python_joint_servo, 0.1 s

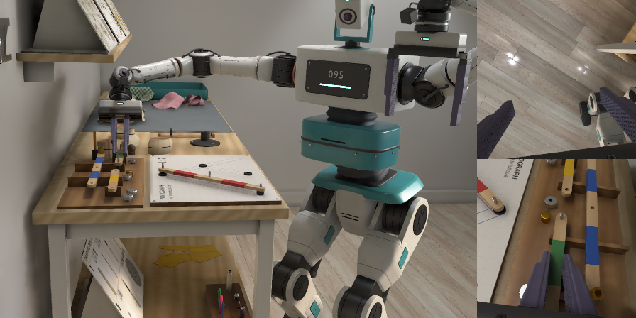R joints 96 79 -105 69 -48 65 -71, 523 -490 55, 42 49 -77, 76 -65 0, 19. L joints -33 125 54 89 119 -105 27, 427 370 272, 0 0 -100, 0 -100 0, 128. Torso joints 217. Base. Camera 1542 821 452, -74 -62 -24, -65 76 3
right.servo_j([1.682, 1.384, -1.837, 1.211, -0.838, 1.131, -1.238])
right.gripper.move(0.019)
left.servo_j([-0.573, 2.177, 0.950, 1.548, 2.082, -1.830, 0.479])
left.gripper.move(0.128)
torso.move(0.217)
base.move(0.000, 0.000, 0.000)

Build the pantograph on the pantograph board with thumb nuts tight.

right.servo_j([1.731, 1.482, -1.817, 1.394, -0.924, 1.123, -1.123])
right.gripper.move(0.000)
base.move(0.000, 0.000, -0.001)
